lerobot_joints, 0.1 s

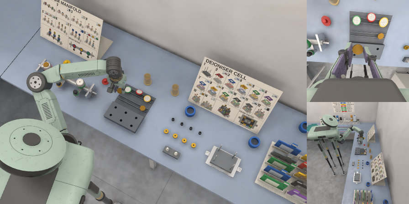R joints -44 111 72 112 64 98 117, 624 -124 177, 0 0 -100, -17 -99 0, 30. Torso joints 602. Base. Camera -63 -516 1771, 38 12 -92, 25 -97 -2
{"j1.pos": -43.8, "j2.pos": 110.6, "j3.pos": 72.0, "j4.pos": 111.6, "j5.pos": 64.1, "j6.pos": 97.8, "j7.pos": 116.9, "grip.pos": 25, "t1.pos": 602.0, "forward.pos": 0.0, "left.pos": 0.0, "turn_left.pos": 0.0}

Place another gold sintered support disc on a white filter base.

{"j1.pos": -50.2, "j2.pos": 111.5, "j3.pos": 69.4, "j4.pos": 110.0, "j5.pos": 62.3, "j6.pos": 100.8, "j7.pos": 120.1, "grip.pos": 22, "t1.pos": 602.0, "forward.pos": -0.2, "left.pos": -0.1, "turn_left.pos": 0.0}
